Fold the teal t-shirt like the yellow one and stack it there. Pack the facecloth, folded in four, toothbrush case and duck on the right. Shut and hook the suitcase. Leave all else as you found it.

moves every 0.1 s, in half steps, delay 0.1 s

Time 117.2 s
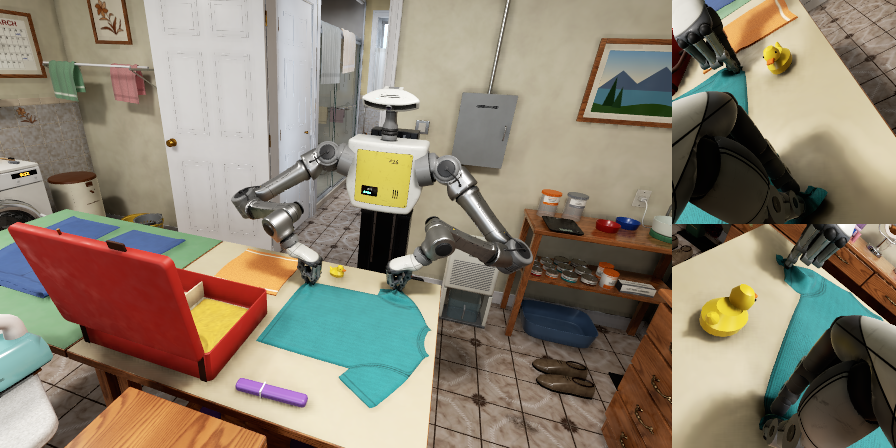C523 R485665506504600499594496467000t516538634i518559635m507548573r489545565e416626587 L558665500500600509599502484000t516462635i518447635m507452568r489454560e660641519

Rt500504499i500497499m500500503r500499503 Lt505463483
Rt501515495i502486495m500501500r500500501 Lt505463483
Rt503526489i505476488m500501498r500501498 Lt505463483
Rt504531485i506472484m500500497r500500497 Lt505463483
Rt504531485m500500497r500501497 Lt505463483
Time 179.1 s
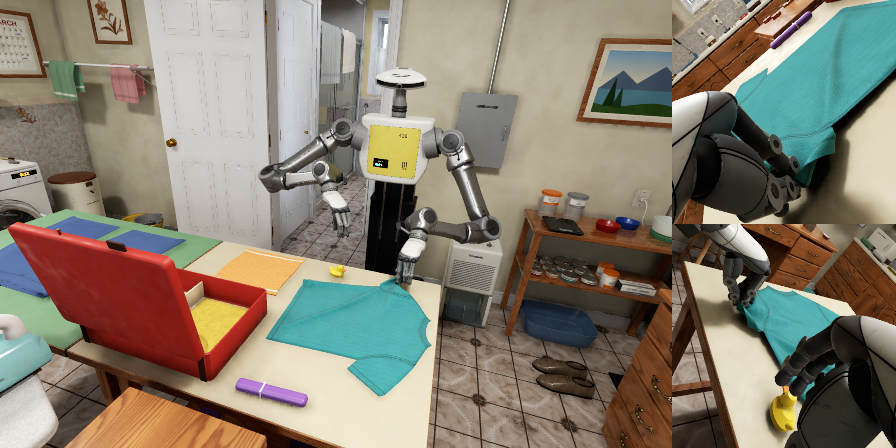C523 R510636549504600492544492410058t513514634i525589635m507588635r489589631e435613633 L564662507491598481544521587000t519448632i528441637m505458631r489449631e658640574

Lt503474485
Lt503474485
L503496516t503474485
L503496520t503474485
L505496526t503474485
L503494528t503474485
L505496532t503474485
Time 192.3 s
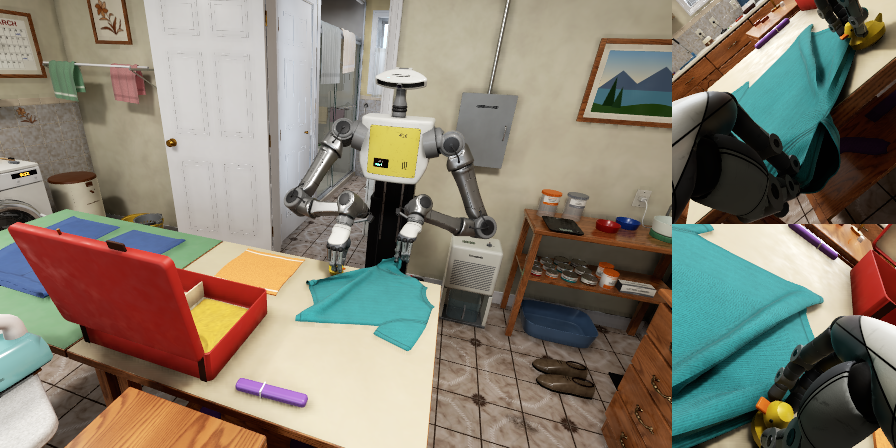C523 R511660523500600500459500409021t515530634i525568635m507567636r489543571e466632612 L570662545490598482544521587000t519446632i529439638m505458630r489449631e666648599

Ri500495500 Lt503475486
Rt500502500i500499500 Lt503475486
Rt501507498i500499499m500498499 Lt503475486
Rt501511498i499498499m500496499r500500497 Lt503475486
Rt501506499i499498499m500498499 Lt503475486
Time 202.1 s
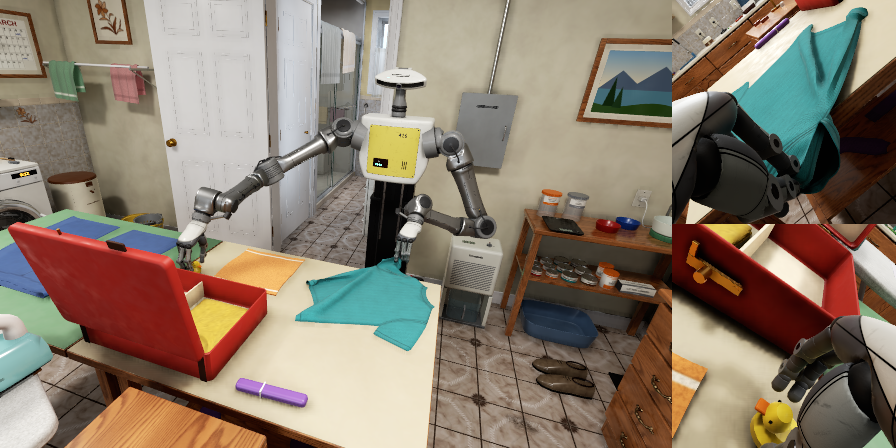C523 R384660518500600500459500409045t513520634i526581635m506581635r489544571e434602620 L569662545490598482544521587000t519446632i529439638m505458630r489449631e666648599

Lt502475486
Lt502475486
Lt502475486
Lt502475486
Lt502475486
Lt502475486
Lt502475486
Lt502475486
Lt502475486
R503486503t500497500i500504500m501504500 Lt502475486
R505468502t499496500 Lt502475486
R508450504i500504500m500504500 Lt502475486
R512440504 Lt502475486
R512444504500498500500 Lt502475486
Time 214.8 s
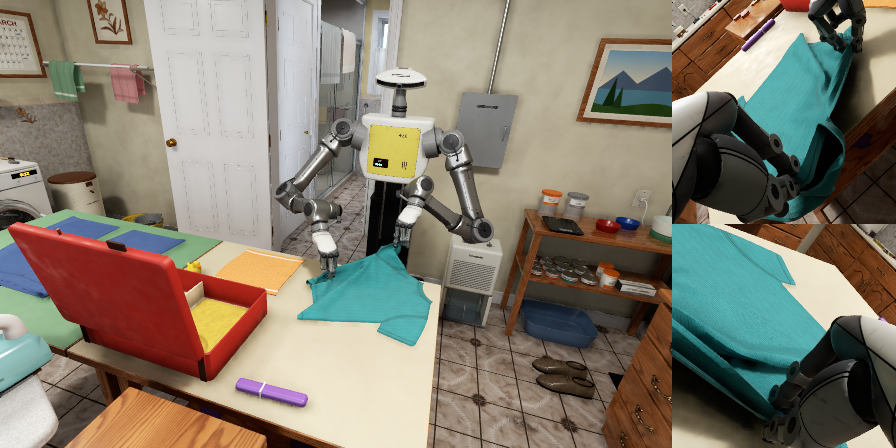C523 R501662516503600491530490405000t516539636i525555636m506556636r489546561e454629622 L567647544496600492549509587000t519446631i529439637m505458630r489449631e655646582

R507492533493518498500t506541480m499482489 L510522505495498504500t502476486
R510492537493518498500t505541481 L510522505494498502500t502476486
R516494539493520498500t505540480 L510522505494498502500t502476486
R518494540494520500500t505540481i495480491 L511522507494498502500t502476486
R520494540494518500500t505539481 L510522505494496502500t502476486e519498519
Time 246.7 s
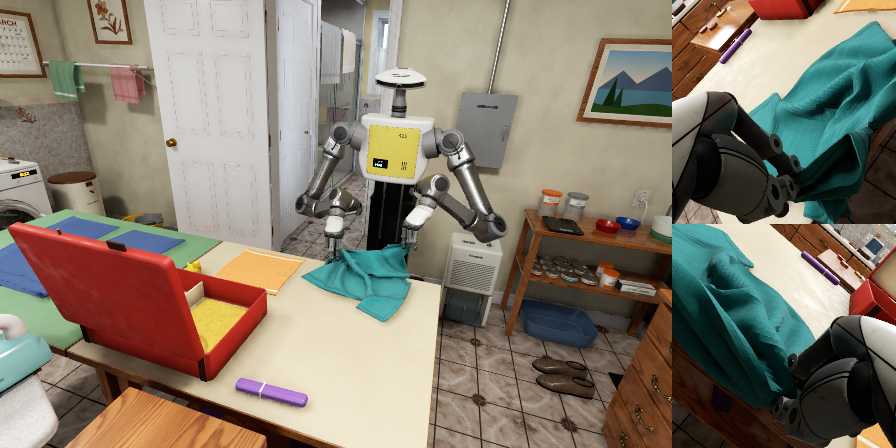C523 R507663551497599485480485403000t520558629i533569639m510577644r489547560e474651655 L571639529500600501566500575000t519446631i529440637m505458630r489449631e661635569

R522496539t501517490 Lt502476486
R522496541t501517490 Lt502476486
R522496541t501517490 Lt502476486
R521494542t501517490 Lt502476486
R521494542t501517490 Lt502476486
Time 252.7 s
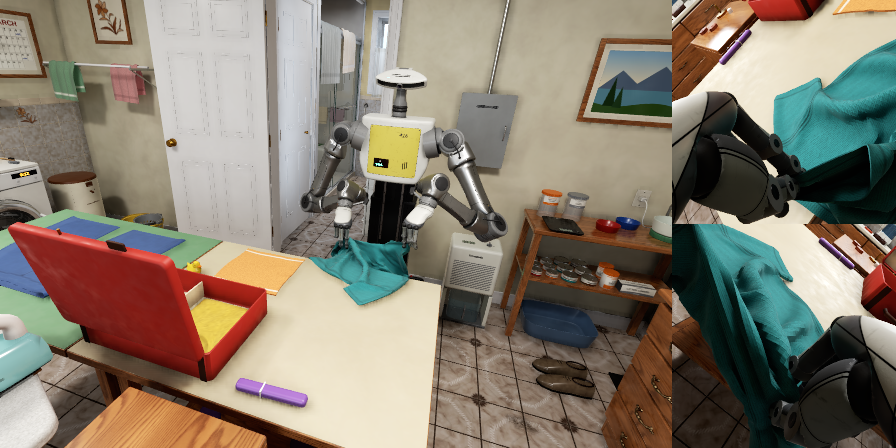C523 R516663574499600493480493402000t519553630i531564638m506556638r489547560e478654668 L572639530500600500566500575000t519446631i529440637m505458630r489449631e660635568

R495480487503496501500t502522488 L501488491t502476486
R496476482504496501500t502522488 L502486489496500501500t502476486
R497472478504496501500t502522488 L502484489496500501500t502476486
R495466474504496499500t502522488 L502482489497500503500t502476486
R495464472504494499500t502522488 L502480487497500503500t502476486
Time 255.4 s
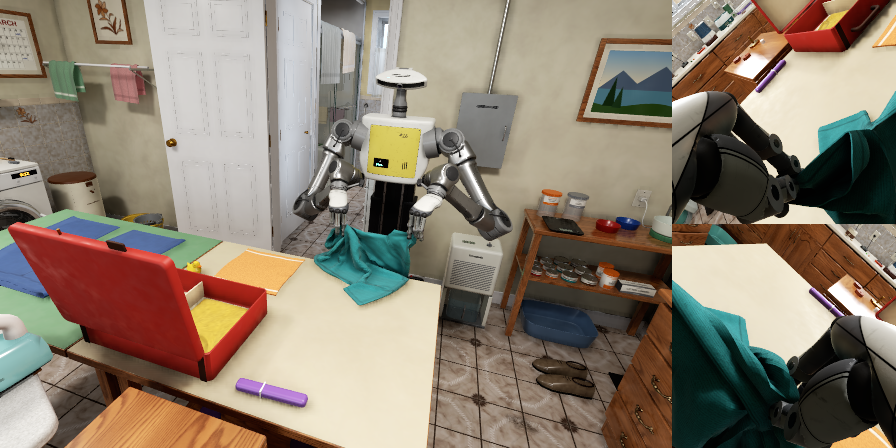C523 R510634542499600491492491401000t519553630i530563638m506555638r489547560e473643624 L572624517491599490565514574000t519446631i529440637m505458630r489449631e660629561

Rt502522488 Lt502476486
Rt502522488 L498498501t502476486
R499498504t502522488 Lt502476486
Rt502522488 Lt502476486
Rt502522488 Lt502476486
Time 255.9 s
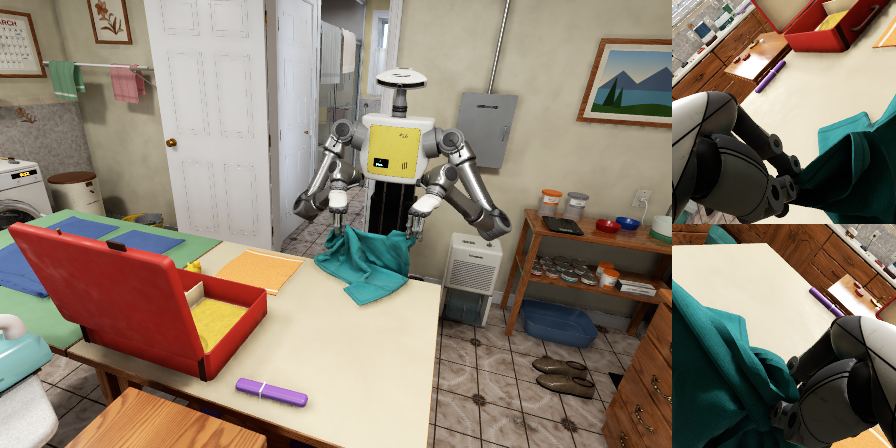C523 R510634542499600492492491401000t519553630i530563638m506555638r489547560e473644625 L571624516491599490565514574000t519446631i529440637m505458630r489449631e660629561

Rt502522488 Lt502476486 B502500500
Rt502522488 Lt502476486 B510500500
Rt502522488 Lt502475486 B523500500
Rt502522488 Lt502475486 B535500500
Rt502522488 Lt502476486 B545500500
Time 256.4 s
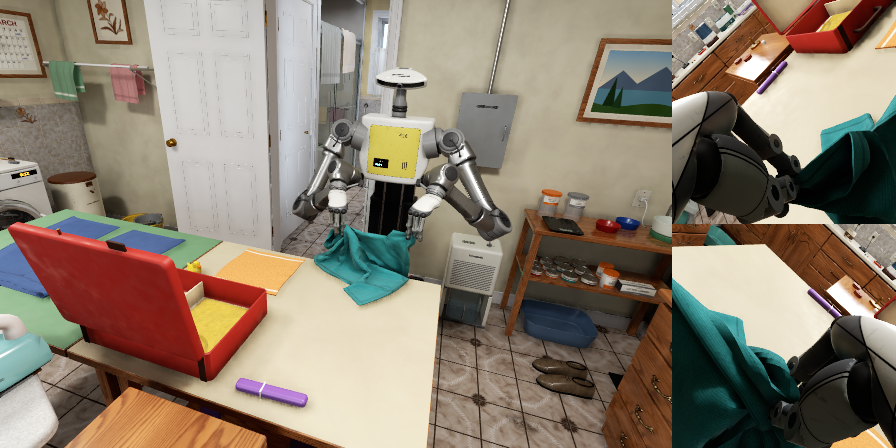C523 R508633538499600491492491401000t519553630i530563638m506555638r489547560e471644617 L569623511491599489565514574000t519446631i529440637m505458630r489449631e657629553

Rt502522488 Lt502476486 B551500500
Rt502522488 Lt502476486 B553500500
Rt502522488 Lt502475486 B550500500
Rt502522488 Lt502475486 B545500500
Rt502522488 Lt502476486 B536500500
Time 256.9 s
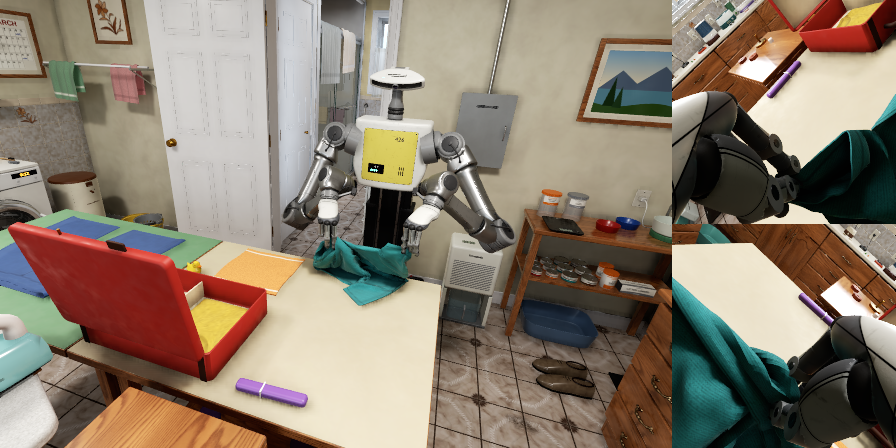C523 R500634512499600492492492401000t519553630i530563638m506555638r489547560e463644593 L561624486491599490565514574000t519446631i529440637m505458630r489449631e649629529

Rt502522488 Lt502476486 B525500500
Rt502522488 Lt502476486
Rt502522488 Lt502475486
Rt502522488 Lt502475486
Rt502522488 Lt502476486
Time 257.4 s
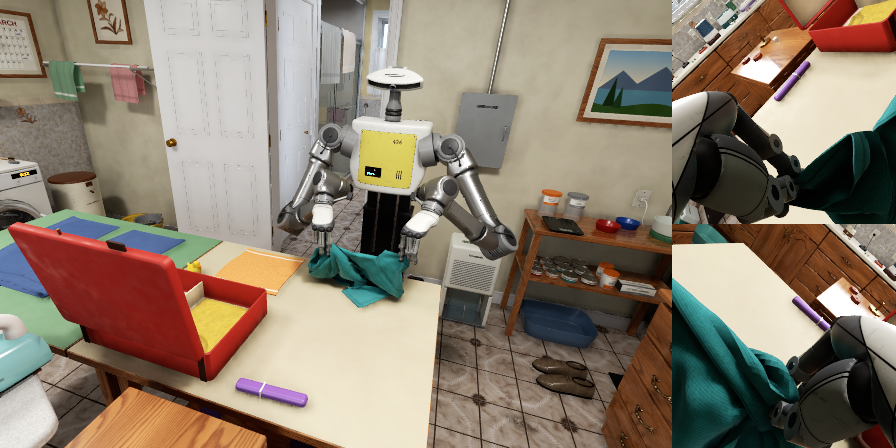C523 R497634505499600491492491401000t519553630i530563638m506555638r489547560e461644587 L558624479491599490565514574000t519446631i529440637m505458630r489449631e647629523

Rt502522488 Lt502476486
Rt502522488 Lt502476486
Rt502522488 Lt502475486
Rt502522488 Lt502475486
Rt502522488 Lt502476486
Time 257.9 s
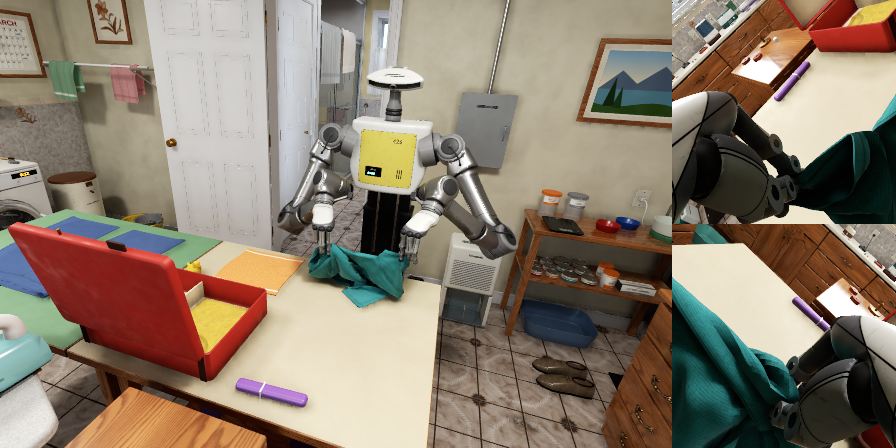C523 R497634505499600492492491401000t519553630i530563638m506555638r489547560e461644587 L558624479491599490565514574000t519446631i529440637m505458630r489449631e647629523

Rt502522488 Lt502476486
Rt502522488 Lt502476486
R497502499t502522488 L497500499t502475486
R495508491t502522488 L496502495t502475486
R492516484502498499500t502522488 L494506489t502476486
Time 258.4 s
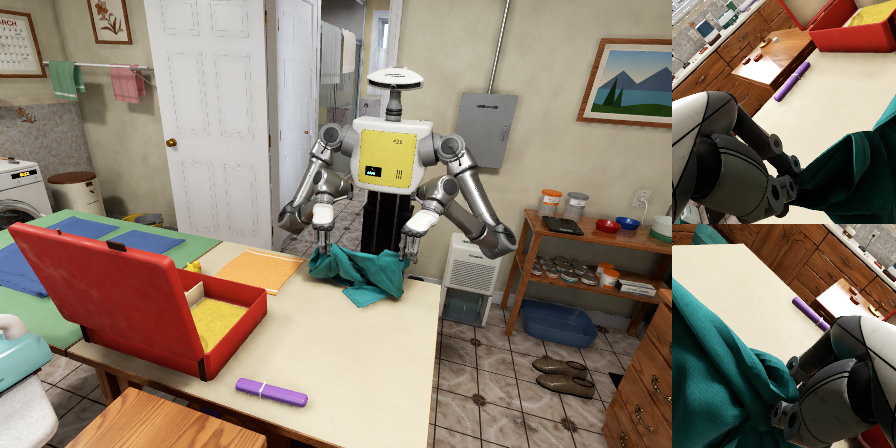C523 R497634504499600492492492401000t519553630i530563638m506555638r489547560e461644587 L558624478491599490565514575000t519446631i529440637m505458630r489449631e647629523

R490522478502496499500t502522488 L494510483502500499500t502476486
R487526475502496499500t502522488 L492514477t502476486
R486530471502496499500t502522488 L490514476t502475486
R485532469502496499500t502522488 L490516476499500498500t502475486
R485534467502496499500t502522488 L489516474501500497500t502476486
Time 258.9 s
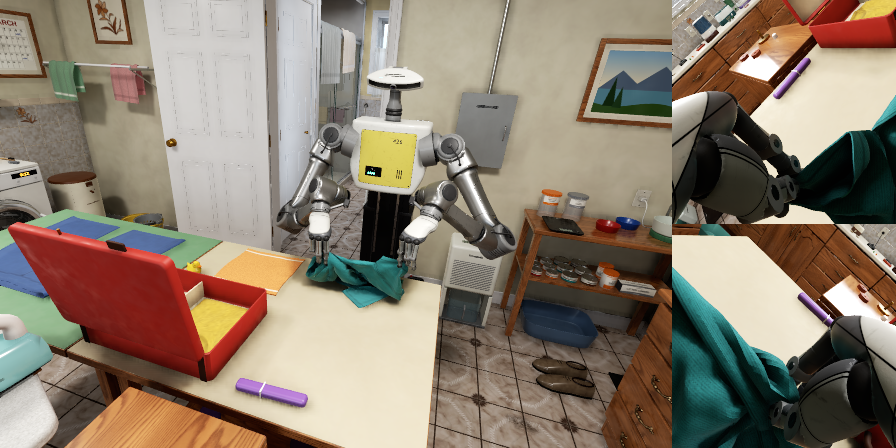C523 R494641498500600494495494400000t519553630i530563638m506555638r489547560e459643587 L556627473492599491565512575000t519446631i529440637m505458630r489449631e645629522

R485536467503496501500t502522488 L488516472t502476486
R484536465503496501500t502523488 L488516472t502476486
R484536465502496499500t502523488 L490516472500500500500t502476486
R485534467502496499500t502523488 L491516474t502476486
R485530469502498499500t502523488 L490514476502500499500t502476486
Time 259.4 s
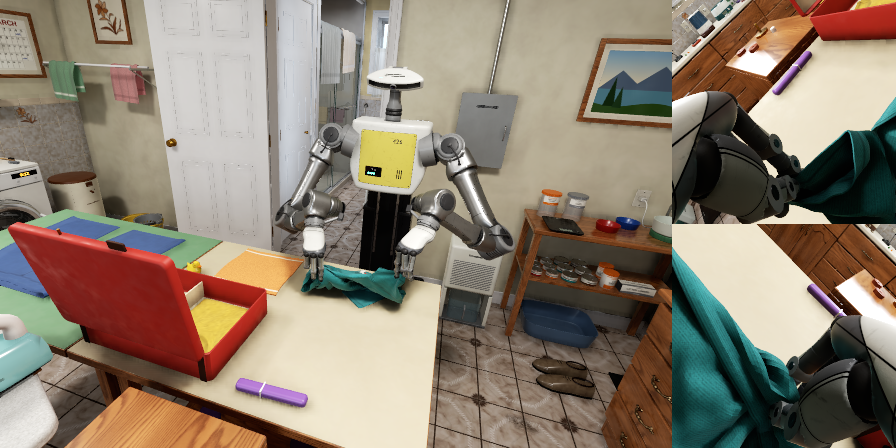C523 R490652488500600498499498400000t519553631i530563638m506555638r489547560e458642585 L553633464493599492566510575000t519446631i529440637m505458630r489449631e642629520

R486528473502498499500t502523488 L492512477t502476486
R488524477502496499500t502523488 L493510479t502476486
R489522480t502523488 L494510483499500498500t502476486
R493514486t502523488 L496506489t502476486
R496506493t502523488 Lt502476486
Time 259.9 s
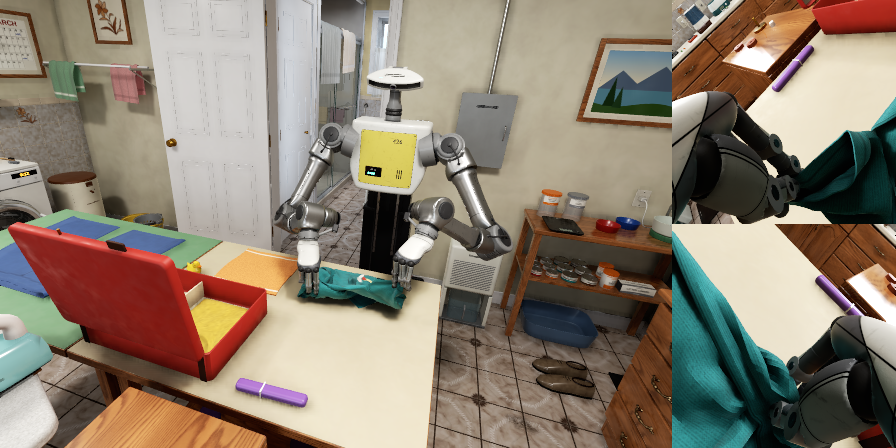C523 R487658482500600500501500400000t519553631i530563638m506555638r489547560e458640583 L551636459494600494566509575000t519446631i529440637m505458630r489449631e640628519

Rt502523488 Lt502476486
Rt502523488 Lt502476486
Rt502523488 Lt502476486
Rt502523488 Lt502476486
Rt501518491i492476491m499484489r500499501 Lt502476486
Rt497496500i496494497m500503496r500498505 Lt502476486
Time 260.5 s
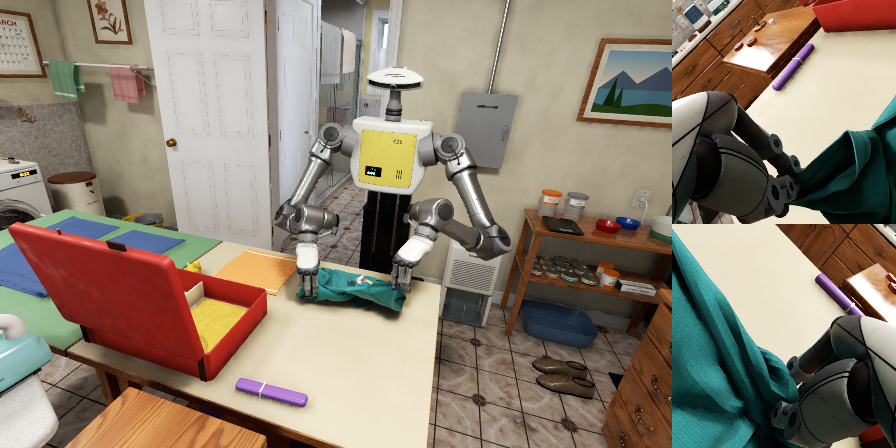C523 R487658481500600500501500400000t519553631i530563638m506555638r489547560e458640583 L551636459494600493566509575000t519446631i529440637m505458630r489449631e640628519

Rt494470504i496516499m501521499r500497509 Lt502476486
Rt493462504i495524499m501532499r500499508 Lt502476486
Rt494461502i497523498m501529500r500499506 Lt502476486
Rt497482500i498515498m500516499 Lt502476486
Rt499495499i498506499r500499502 Lt502476486
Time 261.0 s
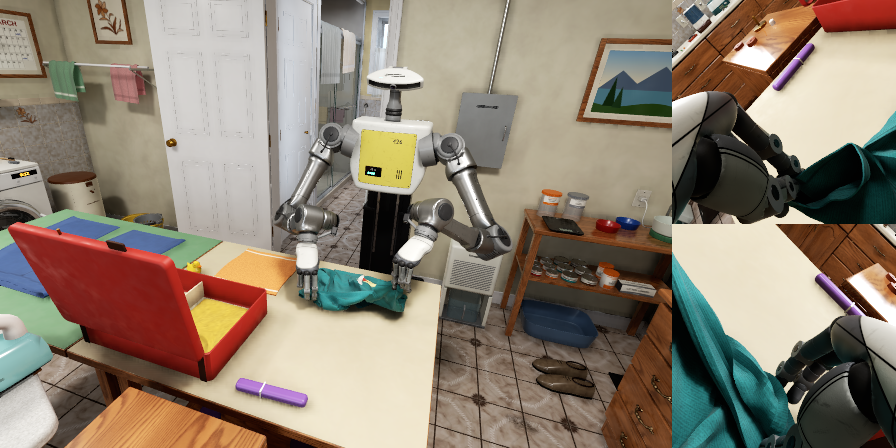C523 R487658481500600500501500400059t512512634i526586635m507588635r489544571e458640583 L551636459494600493566509575000t519446631i529440637m505458630r489449631e640628519

Rm500501500 Lt502476486
Lt502476486
Lt502476486
Lt502476486
Lt502476486
Lt502476486
R501500502 Lt502476486
Lt502476486
Lt502476486
Lt502476486
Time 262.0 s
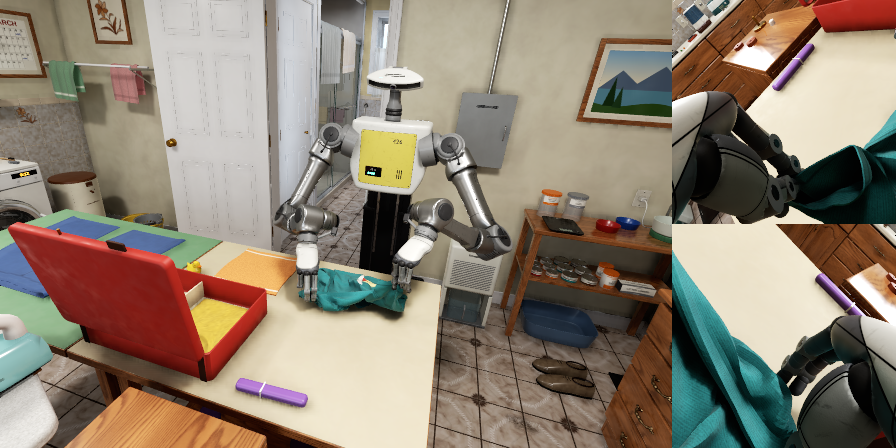C523 R487658481500600500501500400059t512513634i525589635m507589635r489543571e458640583 L551636459494600493566509575000t519446631i529440637m505458630r489449631e640628519

Lt502476486
R501492502 Lt502476486
R501482502500498500500 Lt502476486
R499474503 Lt502476486
R499468503500498500500 Lt502476486
R499464504 Lt502476486
R498462507500498500500 Lt502476486
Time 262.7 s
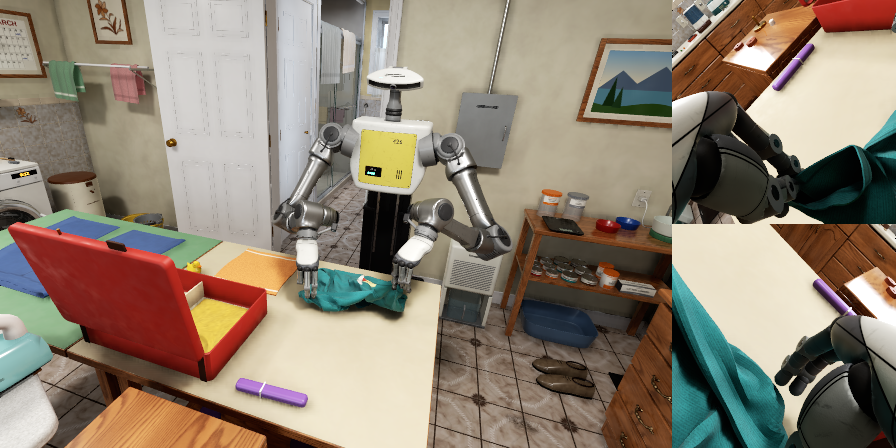C523 R487653481500600500503500400059t512513634i525589635m507589635r489543571e457639581 L551636459494600493566509575000t519446631i529440637m505458630r489449631e640628519

R496460508 Lt502476486
R496458508500496500500 Lt502476486
R497460510500494500500 Lt502476486
R494460513500490500500 Lt502476486
R491462516502486499500 Lt502476486
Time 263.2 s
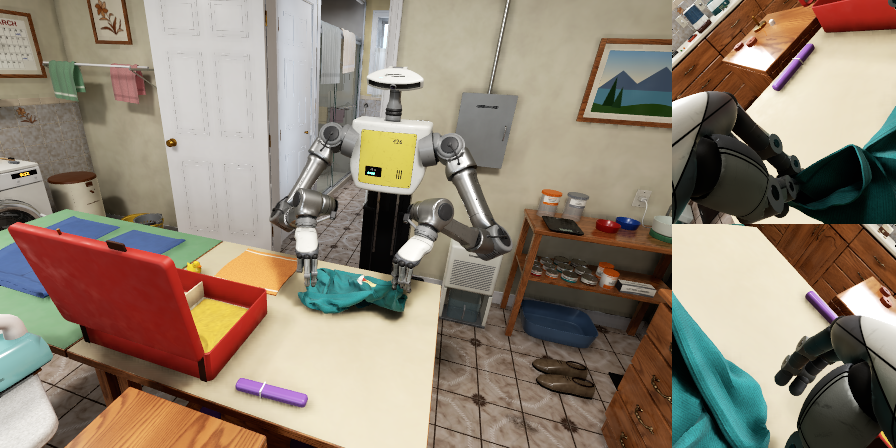C523 R486642483500600499507499400059t512513634i525589635m507589635r489543571e454635579 L551636459494600493566509575000t519446631i529440637m505458630r489449631e640628519

R485464518502484499500 Lt502476486
R482466521500484500500 Lt502476486
R481470525500486500500 Lt502476486
R479474526500486500500 Lt502476486
R479476524500488500500 Lt502476486
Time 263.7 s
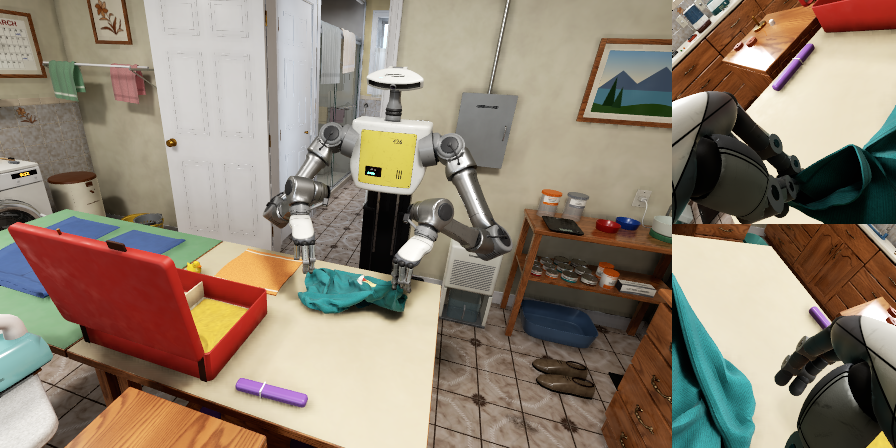C523 R482635488500600500519500402059t512513634i525589635m507589635r489543571e447631581 L551636459494600493566509575000t519446631i529440637m505458630r489449631e640628519

R481480524500490500500 Lt502476486
R484482520502490499500 Lt502476486
R489488517502492499500 Lt502476486
R494492508 Lt502476486
Lt502476486
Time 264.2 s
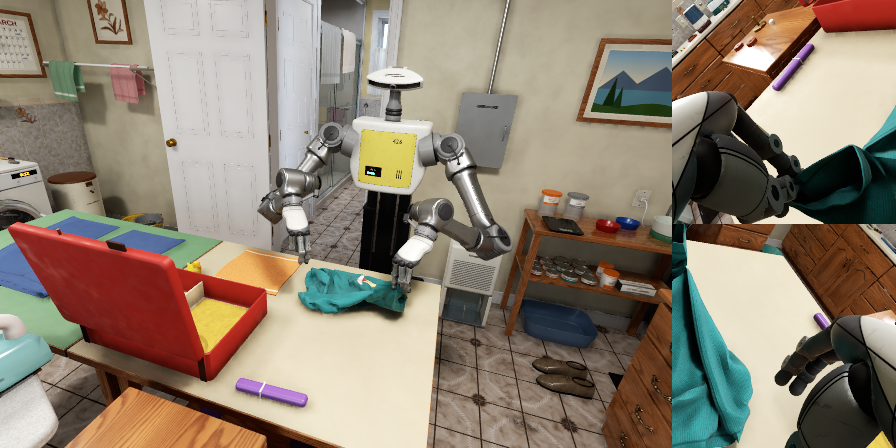C523 R478631492500600500527500404059t512513634i525589635m507589635r489543571e442629583 L551636459494600493566509575000t519446631i529440637m505458630r489449631e640628519

Lt502476486
Lt502476486
Lt502476486
Rt500502500i500498500m500498500 Lt502476486
R505502496500504500500t501506500i500495500m500495500 Lt502476486
R509508489500510500500t501509501i500492500m500492500 Lt502476486
R511512483500514500500t502511501i500490500m500490500 Lt502476486
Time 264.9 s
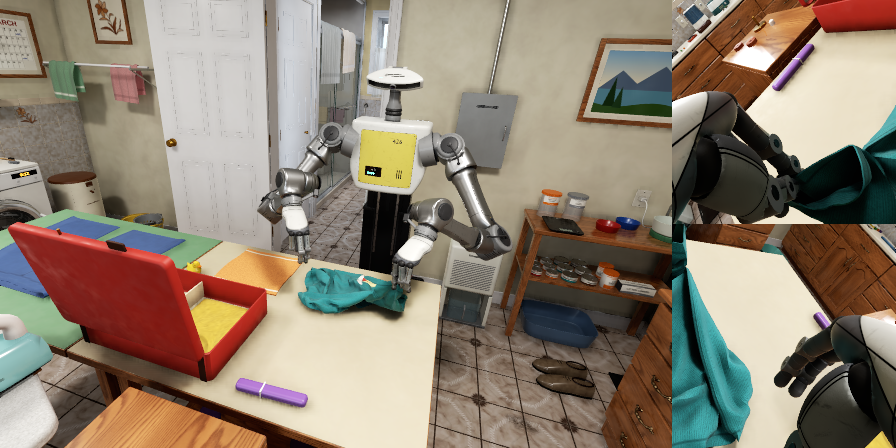C523 R479632491500600500523500403047t513520634i525583635m507583635r489543571e444630582 L551636459494600493566509575000t519446631i529440637m505458630r489449631e640628519

R513516483498516501500t500502500i500499500m500498500 Lt502476486
R513520483498520501500t501513497i500493499m500493498r500500498 Lt502476486
R513526483500522500500t500501500i500498500m500498500r500501500 Lt502476486
R514532480500522500500t500502500i500495500m500496500r500500501 Lt502476486
R515536482498522501500t500504500i500497500m500498500r500500501 Lt502476486
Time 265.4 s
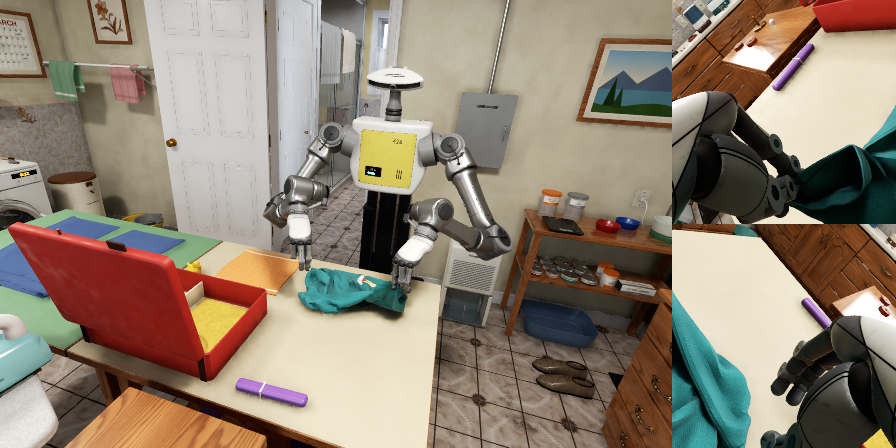C523 R482639485500600500506500400033t515526634i525576635m507576635r489544572e450633580 L551636459494600493566509575000t519446631i529440637m505458630r489449631e640628519

R514538485498524501500t501518495i499491498m499491497r500500497 Lt502476486
R510540486498524501500t499500500i500499500m500499500r500500499 Lt502476486
R509544489500524500500r500500501 Lt502476486
R508546493501522502500t498489503i501504501r500500502 Lt502476486
R505546496501518502500 Lt502476486
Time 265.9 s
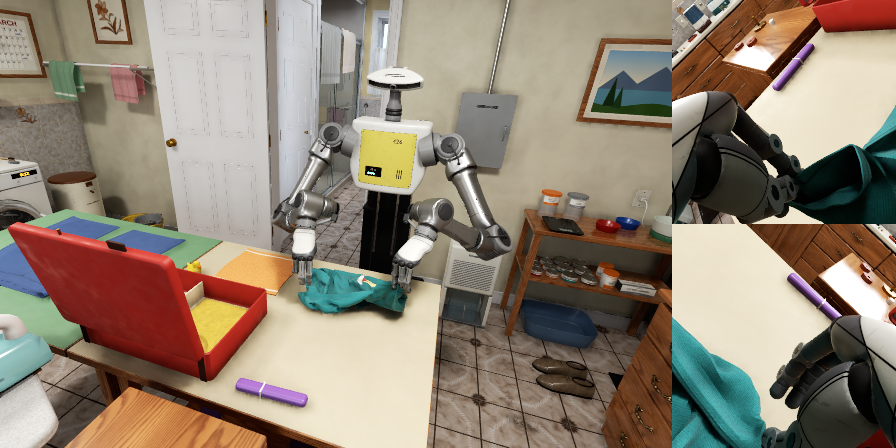C523 R484649482500600500486500401030t515528634i525574635m507574635r489544571e459639580 L551636459494600493566509575000t519446631i529440637m505458630r489449631e640628519

R504544499498512501500 Lt502476486
R502544499 Lt502476486
R502544499 Lt502476486
R502540499 Lt502476486
R501532502500500500500 Lt502476486
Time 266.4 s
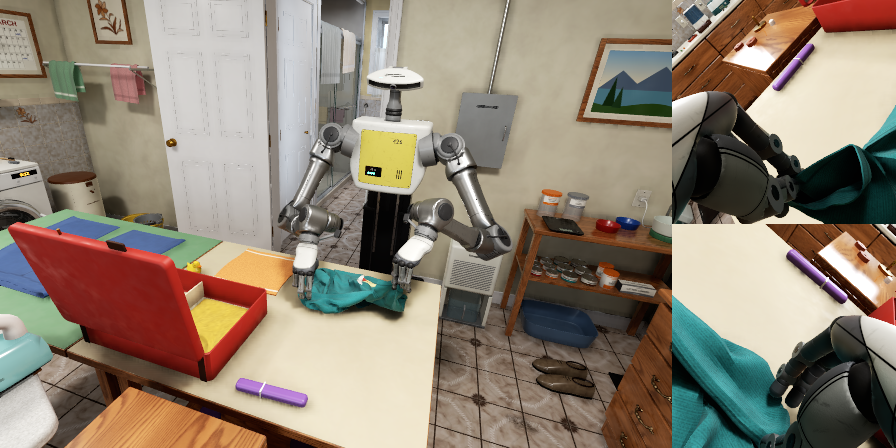C523 R485662481500600500481500402032t515526634i526574635m507575635r489544571e462642583 L551636459494600493566509575000t519446631i529440637m505458630r489449631e640628519

R501518504 Lt502476486
R501506502 Lt502476486
Lt502476486
Lt502476486
Lt502476486
Lt502476486
Lt502476486
R499496503 Lt502476486
Lt502476486
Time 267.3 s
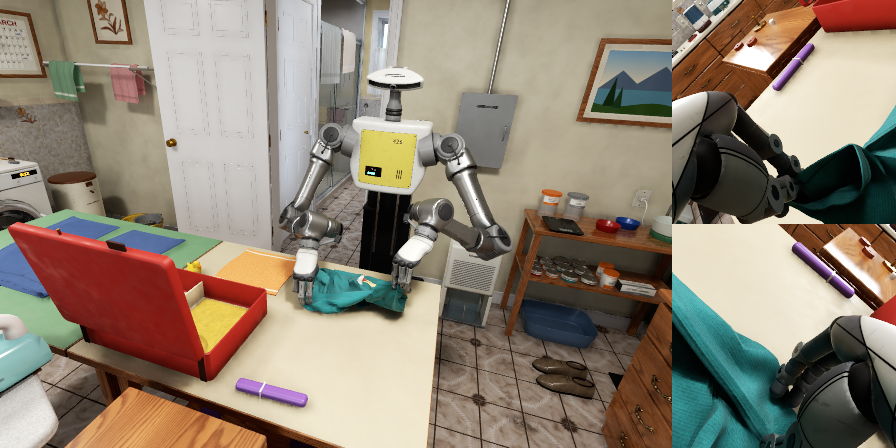C523 R485663481500600500481500402032t515526634i526574635m507575635r489544571e463643584 L551636459494600493566509575000t519446631i529440637m505458630r489449631e640628519

Lt502476486
Lt502476486
Lt502476486
R501498502t501505500i500497500m500497500 Lt502476486
R501498504t501506500i500496500m500496500 Lt502476486
R502498506t501506500i500496500 Lt502476486
R503498508t501505500i500495500m500496500 Lt502476486
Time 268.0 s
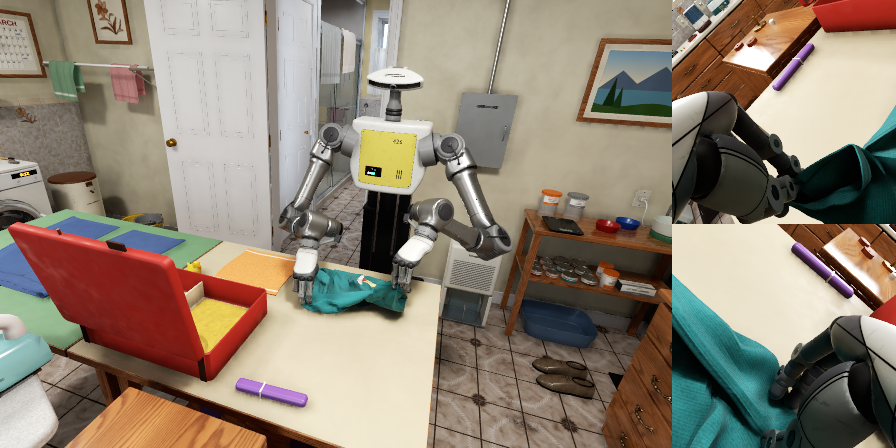C523 R485663481500600500481500402023t515532634i526571635m507571635r489544571e463643585 L551636459494600493566509575000t519446631i529440637m505458630r489449631e640628519

R503498508t501505500i500496500m500496500 Lt502476486
Rt501504500i500495500m500496500 Lt502476486
R502498506t501504500i500495500m500496500 Lt502476486
R503498508t501504500i500495500m500496500 Lt502476486
R503500508t501504500i500495500m500496500 Lt502476486
